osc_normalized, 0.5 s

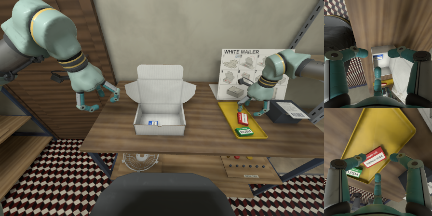R 556 -425 72, 9 -4 -100, 12 -99 5, 63, tips 0 -39 147, 34 20 147, -34 19 147. L 445 214 201, 21 -9 -97, 86 49 14, 50, tips 0 33 134, 29 -16 134, -28 -17 134. Base. Head 1 42. Camera 109 1 472, 74 1 -67, 1 -100 0

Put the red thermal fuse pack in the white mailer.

[-0.003, 0.001, -0.231, 0.000, 0.002, 0.012, 0.12, 0.000, 0.000, 0.000, 0.000, 0.000, 0.000, 0.000, 0.000, 0.000, 0.000, 0.000, 0.000, 0.000, 0.000, 0.000, 0.30, 0.000, 0.000, 0.000, 0.000, 0.000, 0.000, 0.000, 0.000, 0.000, 0.000, 0.000, 0.000, 0.000, 0.000]
